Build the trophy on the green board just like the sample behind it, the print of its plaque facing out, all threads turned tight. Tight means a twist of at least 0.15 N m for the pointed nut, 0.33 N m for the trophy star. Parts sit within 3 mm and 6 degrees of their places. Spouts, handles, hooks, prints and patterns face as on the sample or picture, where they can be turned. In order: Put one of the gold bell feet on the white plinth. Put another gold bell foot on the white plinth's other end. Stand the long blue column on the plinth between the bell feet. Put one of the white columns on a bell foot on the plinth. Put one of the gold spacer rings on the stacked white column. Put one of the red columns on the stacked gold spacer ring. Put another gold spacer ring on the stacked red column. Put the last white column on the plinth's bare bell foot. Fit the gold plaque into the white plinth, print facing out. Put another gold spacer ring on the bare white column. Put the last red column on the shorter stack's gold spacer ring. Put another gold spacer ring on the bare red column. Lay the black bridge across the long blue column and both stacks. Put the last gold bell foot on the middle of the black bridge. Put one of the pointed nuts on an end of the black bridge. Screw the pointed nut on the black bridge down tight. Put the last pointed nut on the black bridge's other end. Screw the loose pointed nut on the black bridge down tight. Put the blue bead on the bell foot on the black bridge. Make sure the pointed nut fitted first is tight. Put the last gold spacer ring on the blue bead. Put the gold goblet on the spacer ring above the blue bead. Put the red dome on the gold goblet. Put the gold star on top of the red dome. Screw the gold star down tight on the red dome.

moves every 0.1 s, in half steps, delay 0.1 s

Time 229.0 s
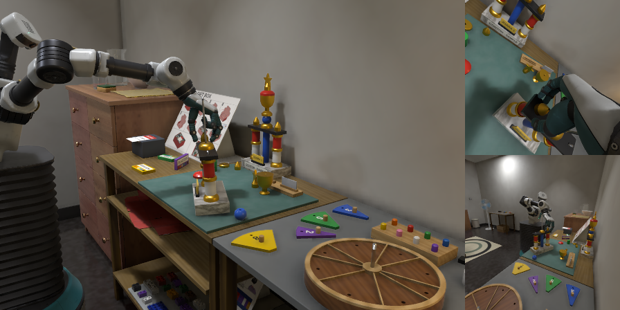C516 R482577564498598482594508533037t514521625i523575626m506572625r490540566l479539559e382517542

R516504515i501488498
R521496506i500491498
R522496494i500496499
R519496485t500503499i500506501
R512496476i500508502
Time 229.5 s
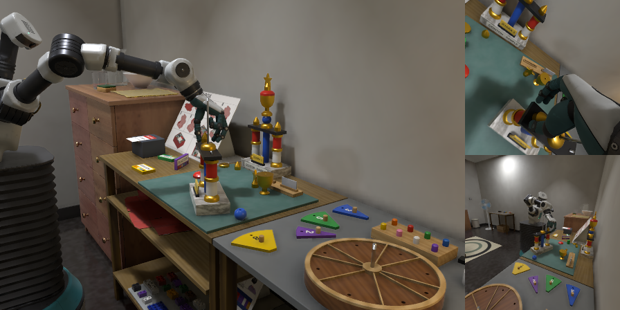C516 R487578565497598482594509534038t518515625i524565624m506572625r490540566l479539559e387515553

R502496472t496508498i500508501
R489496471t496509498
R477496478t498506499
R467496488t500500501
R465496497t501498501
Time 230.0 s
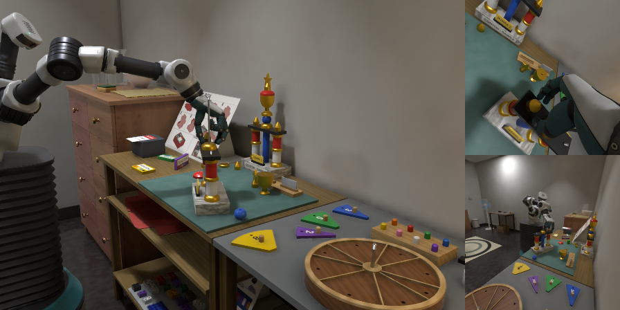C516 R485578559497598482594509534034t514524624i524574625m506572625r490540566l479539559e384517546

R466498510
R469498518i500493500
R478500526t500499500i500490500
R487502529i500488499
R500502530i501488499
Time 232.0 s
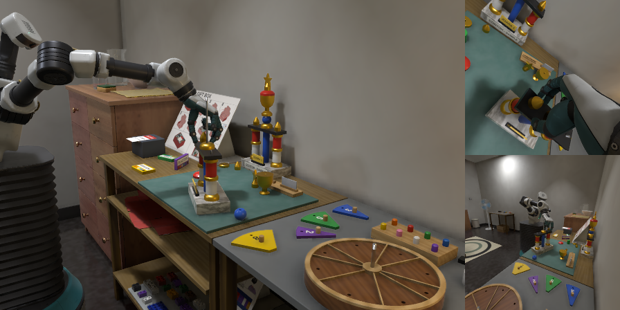C516 R481578561498598482594508534038t515521624i524577626m506572625r490540566l479539559e381519540

R501498525i500493499
R512498522
R520498513i500495500
R526496505i500500501
R524496492i500502500
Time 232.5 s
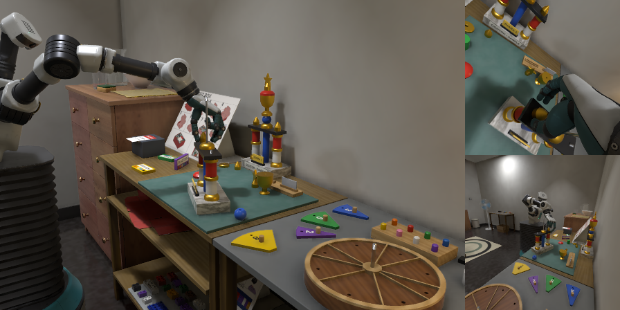C516 R485578566497598482594509534039t516516625i524570625m506572625r490540566l479539559e385515550

R521496484t499506500
R511496477t499508500
R502496474t501510499i500501500
R486496474t503508499
R475494477t502503500
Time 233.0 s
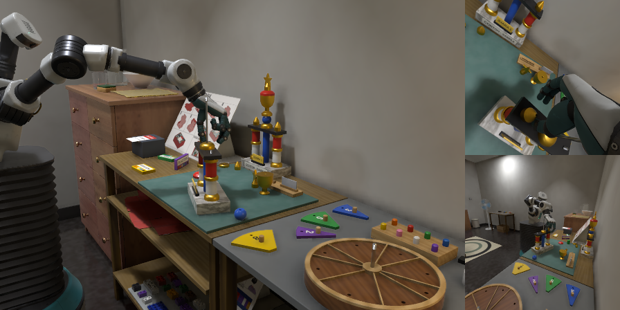C516 R488578561497598482594509534033t515523624i524572625m506572625r490540566l479539559e387516551

R466496487t501499500
R465496497t500497500
R468498508
R472496515
R475498512
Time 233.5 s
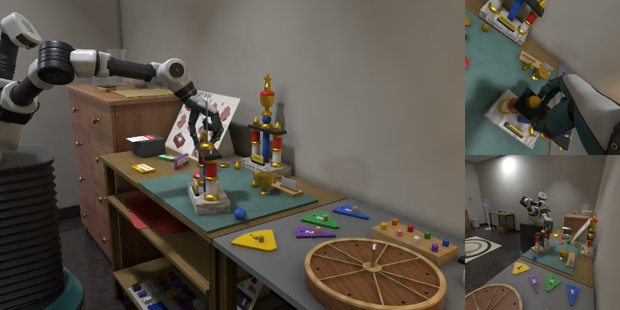C516 R482578560498598482594508534037t515522624i524577626m506572625r490540566l479539559e381519540

R477498504i500495500
R482498499i500492499
Ri500489499
Ri500487499
Ri500486498
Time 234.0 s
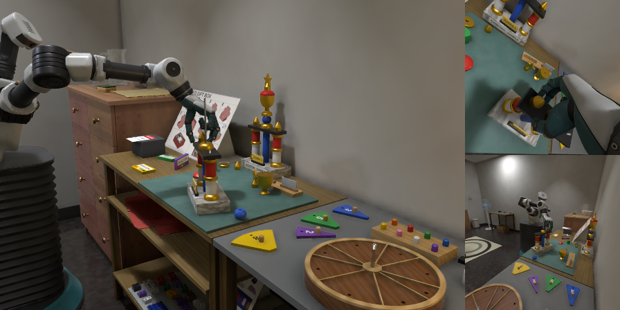C516 R480577561498598482594508534039t515521624i524579626m506572625r490540566l479539559e380522536

Ri499485498
Ri499485498
Ri499485498
hold
Ri499487497
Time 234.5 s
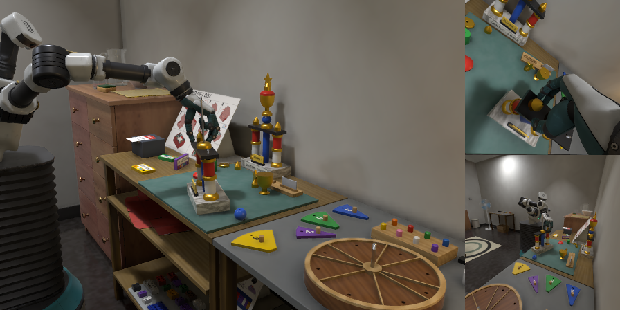C516 R480577561498598483594508534036t515521624i524573626m506572625r490540566l479539559e380521536

hold
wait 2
Ri500491498
hold
R494504500
R496504502i499492499
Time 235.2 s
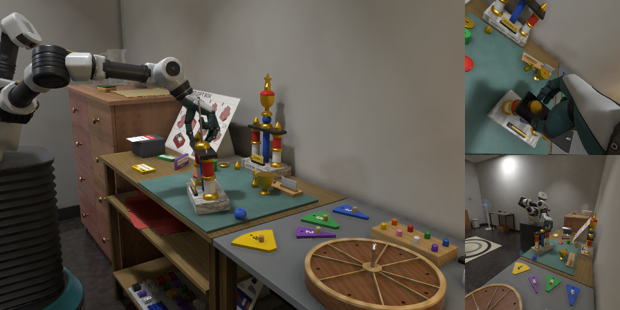C516 R480577561498598483594508534034t515521624i524570625m506572625r490540566l479539559e380521537

R497504503
R497502503i499493499
R496502502
R496500502
R497500503
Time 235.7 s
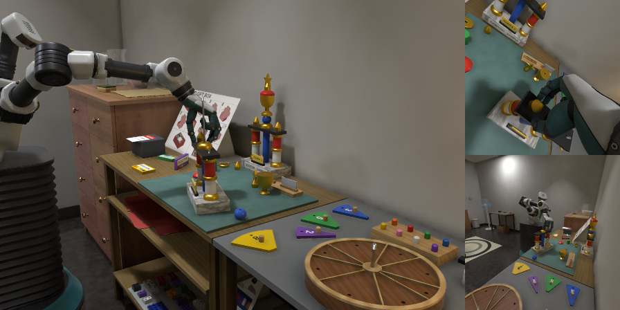C516 R481577561498598482594508534035t515522624i523572626m506572625r490540566l479539559e381520539

R497500503
R497500503
R496498504i500492498
R496496504
R495494506
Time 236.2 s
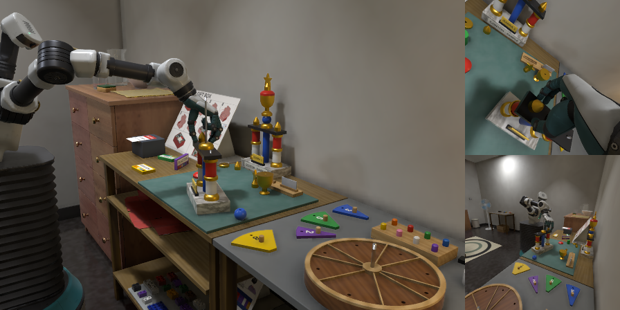C516 R482578562497598482594508534034t515522624i524571625m506572625r490540566l479539559e382518541

R492494506
R490494507i500495499
R492494506i500504501
R493496504i500507501
Ri500507501
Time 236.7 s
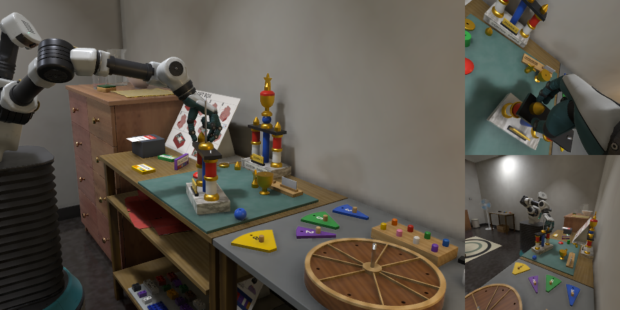C516 R481577563497598482594509534033t515522624i524567624m506572625r490540566l479539559e381518542

hold
hold
R502498504
R509498511
R508498521
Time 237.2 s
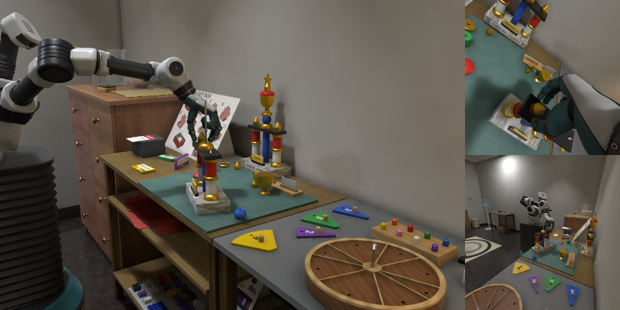C516 R481577564497598482594509534035t515522624i524572625m506572625r490540566l479539559e382517544

R504496528
R507496528t500502500
R518496525t500504500
R527496515t499506500
R531496505t499508499
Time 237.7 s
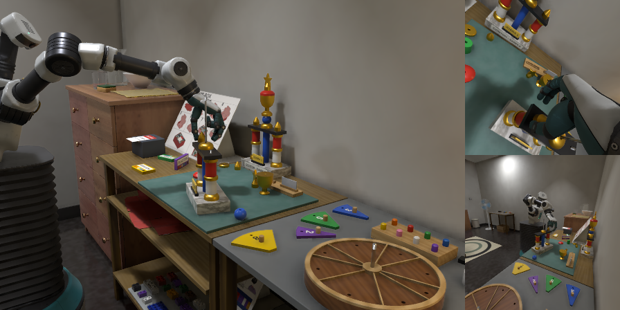C516 R484577569497598482594509534041t516515625i524572625m506572625r490540566l479539559e385513551

R529496492t497510499
R523496478t494508499
R510496469t494504500
R497496465t492502500
R485496467t492500500
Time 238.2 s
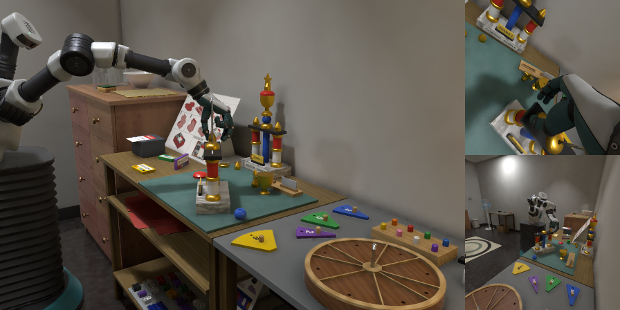C516 R491577567497598482594509534033t517524624i524572625m506572625r490540566l479539559e390515560

R475496474t495501499
R466496484t500498500i500498500
R460496496t503497500i500494500
R459496508t504497500i499490499
R464498515i499487499
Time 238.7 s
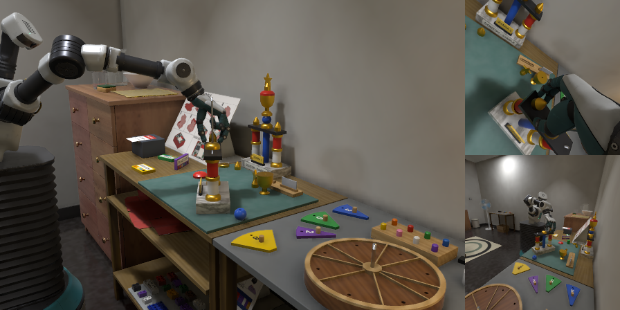C516 R487577562498598482594508534038t512523624i525581626m506572625r490540566l479539559e385515550

R472498512t501499500i499486498
R477498504i499487498
Ri499488498
Ri499489498
Ri499489498
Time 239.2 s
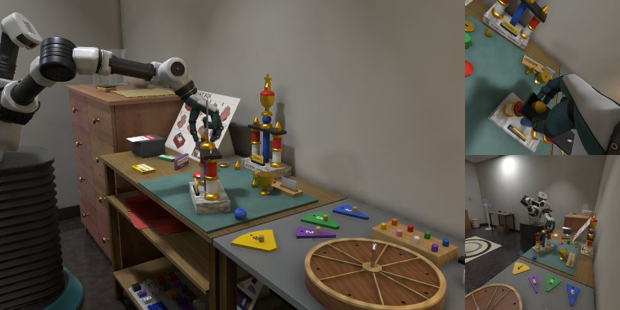C516 R482577564498598482594508534036t515521624i524574626m506572625r490540566l479539559e382517543

Ri499489497
hold
R492498500501500496500t500503500i499495499m500498500
R492498500504500487500t501512498i499494499m500494498r500500498l500500498
R493498504507490484500t501514497i500498500m500493498r500500497
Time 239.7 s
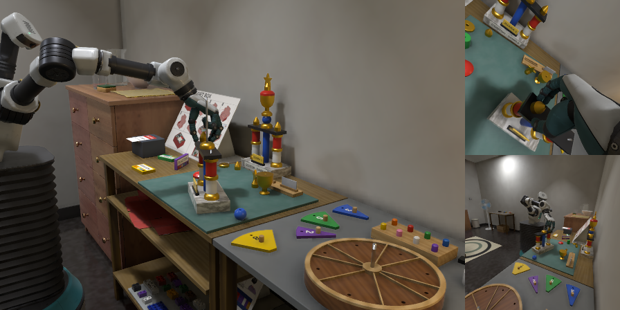C516 R482577564498598482594508534032t515522624i523567624m506572625r490540566l479539559e382518542

R496498504504474490500t501513497i500496500m500493498l500500497
R496498502501462496500t499493502i501504502m500503502r500500502l500500501
R496496502500458500500t500491502m500505502r500500502
R494498500500458500500t500490502i501505501
R494496500500462500500t500496501i500502500r500500501l500500501
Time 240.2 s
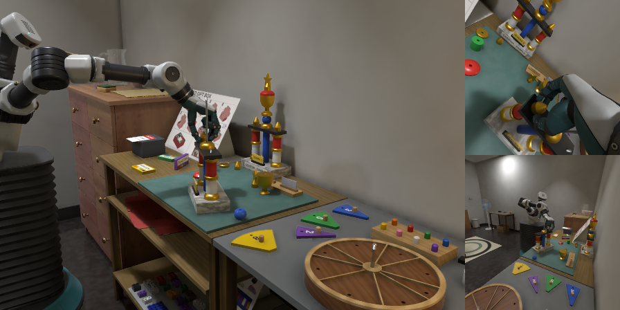C516 R482578565509599487583500556029t515525624i524569626m506569625r490540565l479539559e380521537

R493496499500466500500t501500500
R493496499500468500500t500502500
R494496500500476500500i500499500
hold
R493496502500496500500
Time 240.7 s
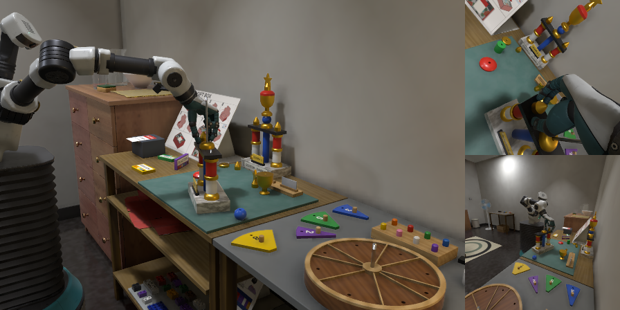C516 R482578565512599490566500575031t515524625i524570626m506570625r490540566l478539559e383518543

hold
hold
hold
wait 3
R492496500
hold
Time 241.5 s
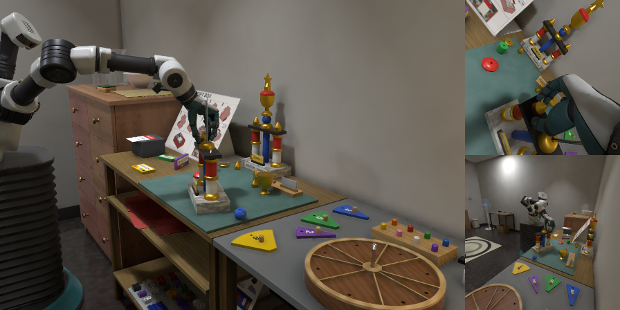C516 R482578565512599490565500576031t515524625i524570626m506570625r490540566l478539559e383518543

hold
hold
Rt500506500i500494500m500495500
hold
Rt500506500i500494500m500495500
Rt500505500i500498500m500495500
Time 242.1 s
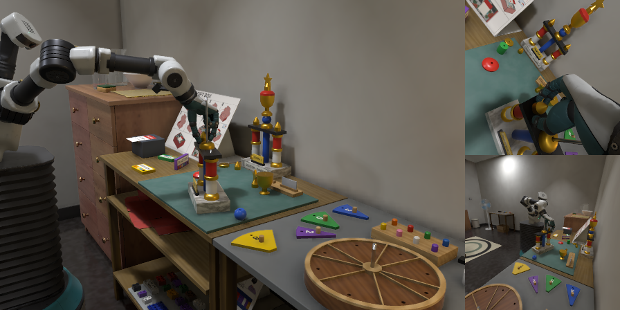C516 R481578565512599490565500576022t515529625i524565626m506566625r490540566l478539559e382518543

Rt500501500m500495500
Rm500495500
Rt500503499i500497499m500499500
Rt501509498i499494499m500498499r500500499
Rt501514497i499492498m500496498r500500497l501500497
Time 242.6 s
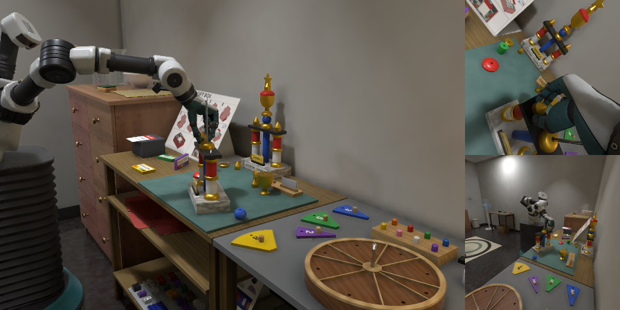C516 R482578565512599490565500576018t515529625i524565626m506561626r490540566l478539559e382518543

hold
Rt501513497i499492498m500495498r500500497
Rt501512496r500500497l501500498
Rm499494497r500500497l501500498
R494498500500506500500t502513496i498492497r500500497l500500498
